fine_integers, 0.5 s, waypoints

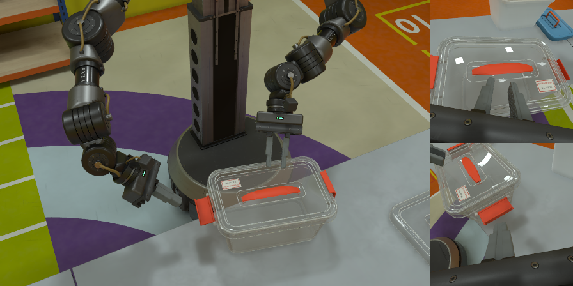R 628 -480 149, 42 64 -64, 83 -56 0, 0. L 646 -222 175, 65 -40 -64, -53 -85 0, 25. Camera 1288 -697 1049, -63 30 -72, 43 90 0
62765,-47983,14859,-22344,-11913,-10394,0,64604,-22176,17478,25542,-7305,11882,2460

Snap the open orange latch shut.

65201,-44524,8918,-22360,-11906,-10402,13,65724,-22915,13809,25451,-7373,11910,2460
